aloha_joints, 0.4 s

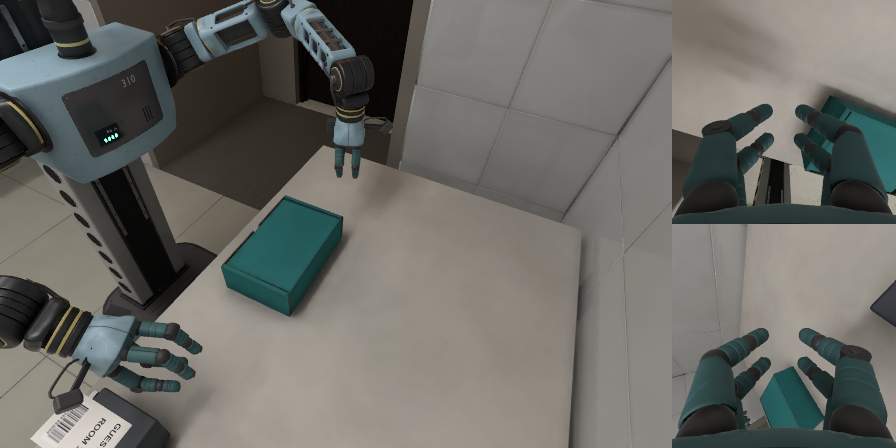R joints 116 84 -121 109 -87 29 -8, 577 -330 144, 74 35 -57, -47 -34 -82, 30, tips 19 -23 131, 19 23 131, -19 24 131, -19 -24 131. L joints 119 32 -123 75 -63 80 -33, 565 215 140, 3 1 -100, 39 -92 0, 23, tips 18 19 131, 19 -20 131, -19 -19 131, -19 20 131. Torso joints 582. Base. Camera 864 -431 684, -31 62 -72, 88 48 4
[2.075, 0.560, -2.151, 1.315, -1.108, 1.401, -0.572, 0.20, 0.018, 0.019, 0.131, 0.019, -0.020, 0.131, -0.019, -0.019, 0.131, -0.019, 0.020, 0.131, 2.023, 1.466, -2.105, 1.905, -1.523, 0.512, -0.147, 0.27, 0.019, -0.023, 0.131, 0.019, 0.023, 0.131, -0.019, 0.024, 0.131, -0.019, -0.024, 0.131, 0.582, 0.000, 0.000, 0.000]

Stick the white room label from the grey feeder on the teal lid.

[2.074, 0.559, -2.152, 1.314, -1.109, 1.400, -0.572, 0.20, 0.018, 0.020, 0.132, 0.019, -0.019, 0.131, -0.019, -0.020, 0.131, -0.019, 0.019, 0.131, 2.003, 1.485, -2.103, 1.877, -1.510, 0.464, -0.067, 0.27, 0.019, -0.024, 0.131, 0.019, 0.024, 0.131, -0.019, 0.024, 0.131, -0.019, -0.024, 0.131, 0.582, 0.000, 0.000, 0.000]
